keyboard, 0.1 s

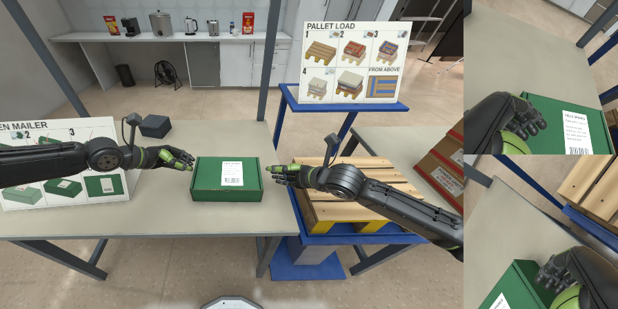R 138 432 391, -87 31 37, 48 65 59, 42, tips 15 18 124, 21 75 125, 4 75 125, -13 76 121, -28 78 109. L -134 395 380, 86 50 -6, 15 -37 -92, 42, tips 15 -19 124, 21 -75 125, 4 -75 125, -12 -75 122, -27 -78 110. Base. Head 0 43. Camera 557, 0 68 73, 100 0 0

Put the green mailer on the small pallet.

L> a6 f4 w2 k2 q5 l2
